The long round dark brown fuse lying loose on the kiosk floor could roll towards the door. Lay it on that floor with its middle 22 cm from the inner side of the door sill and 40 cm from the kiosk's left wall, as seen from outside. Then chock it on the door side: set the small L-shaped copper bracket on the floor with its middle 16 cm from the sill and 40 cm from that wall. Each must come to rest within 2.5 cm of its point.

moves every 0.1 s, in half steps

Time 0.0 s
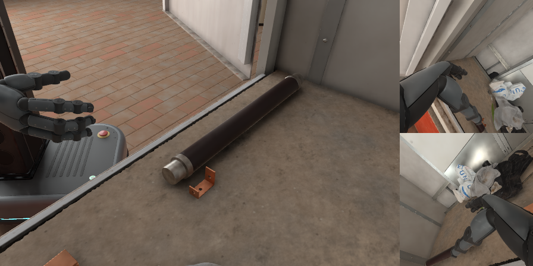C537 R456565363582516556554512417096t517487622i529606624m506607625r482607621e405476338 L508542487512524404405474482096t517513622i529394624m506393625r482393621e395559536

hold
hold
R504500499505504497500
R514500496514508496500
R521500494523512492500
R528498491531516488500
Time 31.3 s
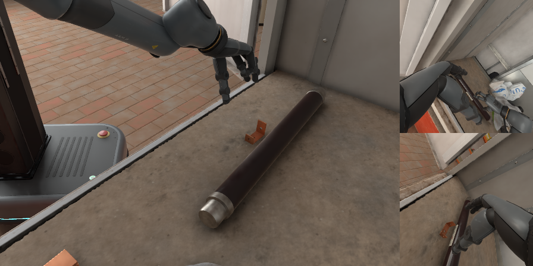C537 R531588416534593488559488580092t516493624i529601625m506601625r487540567e441508348 L508542487512524404405474482096t517513622i529394624m506393625r482393621e395559536

done
